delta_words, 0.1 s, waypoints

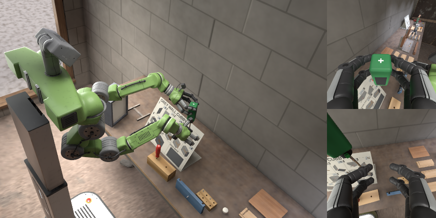R 248 1151 1050, 60 71 36, 52 0 -85, 37, tips 18 -27 147, 18 26 147, -18 27 147, -18 -26 147. L 249 1034 1150, 84 45 -29, -32 0 -95, 35, tips 19 24 146, 18 -27 146, -18 -26 146, -18 25 146. Base. Camera 2340, 6 67 74, 100 -8 0

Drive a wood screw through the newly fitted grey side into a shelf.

R away 2 tipaway 0 close 1t500500500i500500500m500500500r500499500 L left 2 up 2 away 2 tipaway 0 close 15t500464480i500551468m500551468r500450469 B494469500
